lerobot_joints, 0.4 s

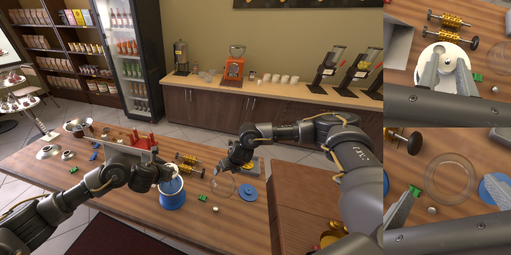R joints 80 51 -103 108 -61 -27 -38, 520 -344 189, 31 -1 -95, -1 -100 1, 110. L joints 58 12 -72 100 -51 -55 -80, 569 -63 260, 58 -44 -68, -60 -80 0, 26. Torso joints 887. Base. Camera 132 -28 816, 75 -25 -61, -32 -95 0
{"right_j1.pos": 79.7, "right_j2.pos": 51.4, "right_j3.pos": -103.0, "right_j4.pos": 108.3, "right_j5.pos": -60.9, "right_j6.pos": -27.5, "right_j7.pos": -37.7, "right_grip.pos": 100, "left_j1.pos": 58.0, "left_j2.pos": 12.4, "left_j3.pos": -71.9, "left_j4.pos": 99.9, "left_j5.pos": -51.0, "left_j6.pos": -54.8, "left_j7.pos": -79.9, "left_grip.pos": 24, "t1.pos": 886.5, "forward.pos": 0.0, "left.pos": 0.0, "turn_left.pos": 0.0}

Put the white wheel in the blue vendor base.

{"right_j1.pos": 79.7, "right_j2.pos": 51.4, "right_j3.pos": -103.0, "right_j4.pos": 108.3, "right_j5.pos": -60.9, "right_j6.pos": -27.5, "right_j7.pos": -37.7, "right_grip.pos": 100, "left_j1.pos": 53.1, "left_j2.pos": 14.0, "left_j3.pos": -82.9, "left_j4.pos": 92.8, "left_j5.pos": -25.2, "left_j6.pos": -50.5, "left_j7.pos": -97.3, "left_grip.pos": 0, "t1.pos": 886.6, "forward.pos": 0.1, "left.pos": 0.0, "turn_left.pos": 0.0}
